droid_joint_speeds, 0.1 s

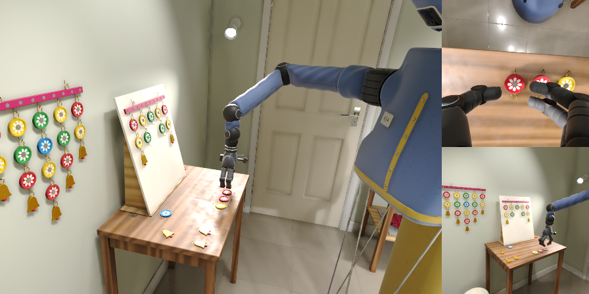R joints 89 69 -114 113 -64 -7 59, 605 -462 45, 2 8 -100, 31 95 8, 47, tips 0 -36 159, 15 34 160, -15 34 161. Torso joints 763. Base. Camera 771 805 720, -9 -93 -35, -100 7 6

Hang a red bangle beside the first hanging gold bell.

[-0.04, -0.02, 0.00, -0.03, 0.04, -0.01, -0.02, 0.69, 0.000, 0.000, 0.000, 0.000, 0.000, 0.000, 0.000, 0.000, 0.000, -0.001, 0.000, 0.000, 0.00]
